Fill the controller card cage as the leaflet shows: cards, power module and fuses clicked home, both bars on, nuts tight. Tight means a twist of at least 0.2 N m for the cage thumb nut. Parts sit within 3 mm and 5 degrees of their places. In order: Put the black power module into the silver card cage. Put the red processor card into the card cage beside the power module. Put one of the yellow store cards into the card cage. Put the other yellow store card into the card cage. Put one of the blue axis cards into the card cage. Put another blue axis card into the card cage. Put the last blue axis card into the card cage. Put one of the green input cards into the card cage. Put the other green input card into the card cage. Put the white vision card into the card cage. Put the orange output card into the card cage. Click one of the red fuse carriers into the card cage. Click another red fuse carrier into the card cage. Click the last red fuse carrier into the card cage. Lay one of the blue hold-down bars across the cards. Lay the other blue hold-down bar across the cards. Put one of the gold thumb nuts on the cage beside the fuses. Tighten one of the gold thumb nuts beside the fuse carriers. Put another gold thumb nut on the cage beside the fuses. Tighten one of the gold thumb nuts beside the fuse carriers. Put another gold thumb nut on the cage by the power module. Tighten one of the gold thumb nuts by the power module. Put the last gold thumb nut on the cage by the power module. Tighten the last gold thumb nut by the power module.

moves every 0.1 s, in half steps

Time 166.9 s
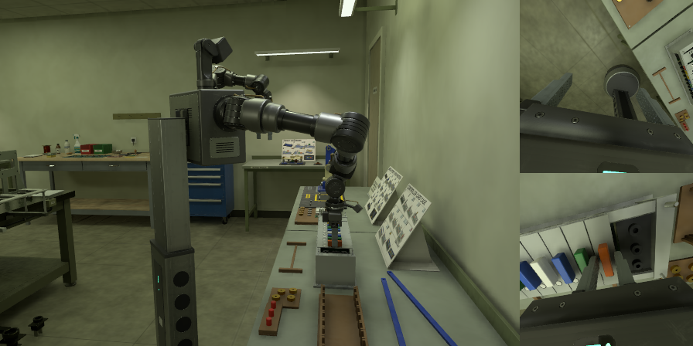C509 R569622608500600500485500401028e572516558 L507535787500600500550500413110e446452787

hold
hold
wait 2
R496468496
R490438491
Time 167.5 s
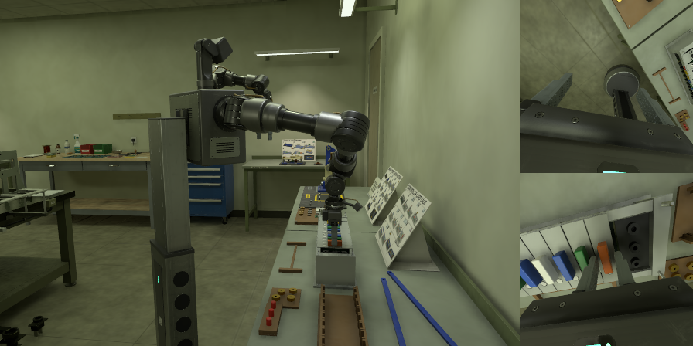C509 R569619608500600500485500401028e572515558 L507535787500600500550500413110e446452787

R468434464
R443454437
R426476414
R421492406e442488413
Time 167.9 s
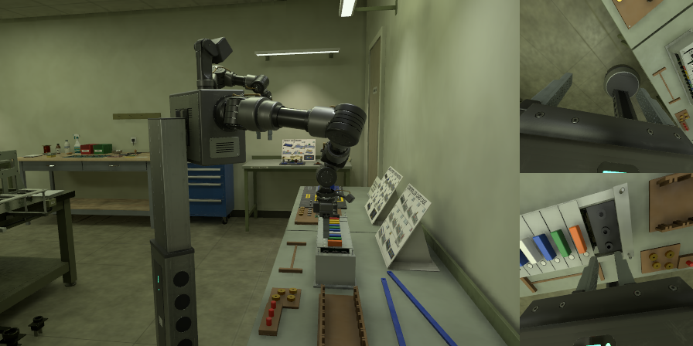C509 R558610595501600500485500401028e565510545 L507535787500600500550500413110e446452787

R421500404
R421500406
R421500408
R419500408
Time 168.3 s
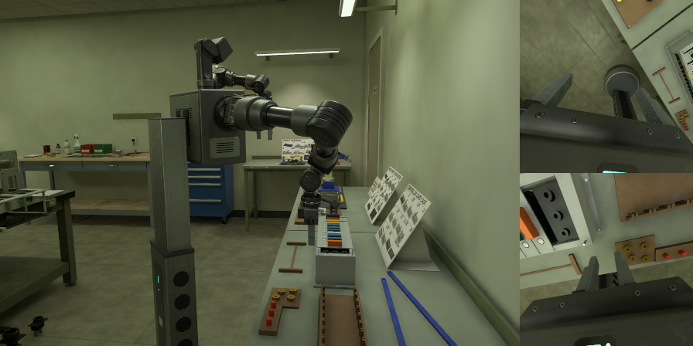C509 R542610576500600500485500401028e550508526 L507535787500600500550500413110e446452787

R419500406
R419500406
R421500406
R421500406
